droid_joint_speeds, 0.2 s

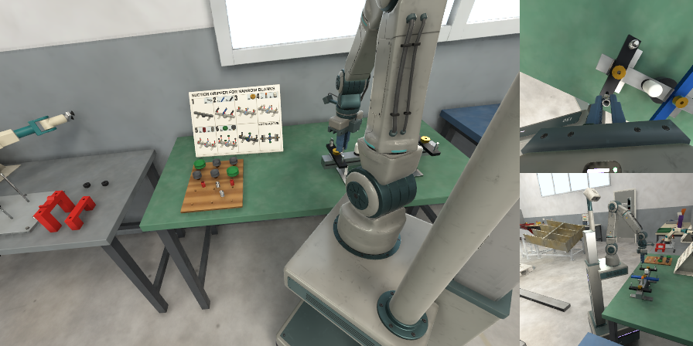R joints 26 3 -25 138 2 39 -40, 256 -235 968, 0 0 -100, -22 -98 0, 14. Torso joints 512. Base. Camera -33 451 1451, 56 -54 -63, -74 -66 -9

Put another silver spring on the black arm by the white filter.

[0.01, -0.01, 0.00, 0.01, 0.00, 0.00, -0.01, 1.00, 0.000, 0.000, 0.000, 0.00]
